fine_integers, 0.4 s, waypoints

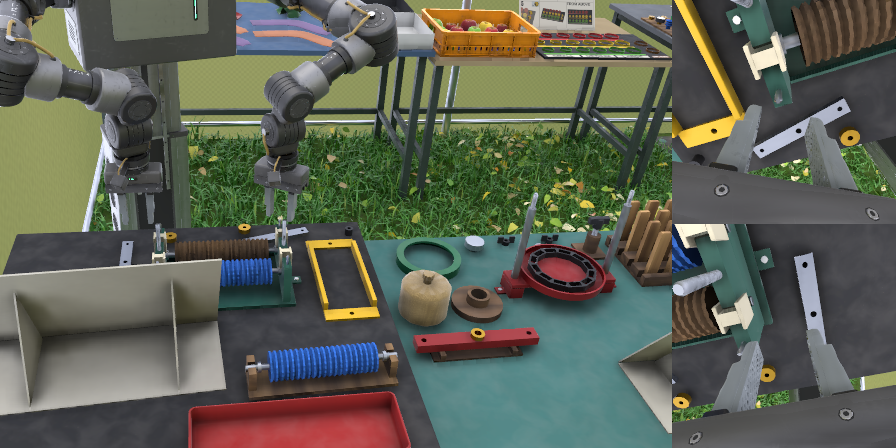R 382 -145 141, 0 0 -100, -31 -95 0, 40. L 451 155 124, 0 0 -100, -75 -66 0, 40. Base. Camera 1657 -413 957, -72 43 -54, 47 88 7
38197,-14483,14052,-30980,4954,-30,4005,45075,15456,12415,28612,-12944,32,4005,0,0,0

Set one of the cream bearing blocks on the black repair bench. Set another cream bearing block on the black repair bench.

42170,-11225,12055,-30997,4946,16,4005,50091,13686,12061,30997,-4910,39,4005,-5,1,2
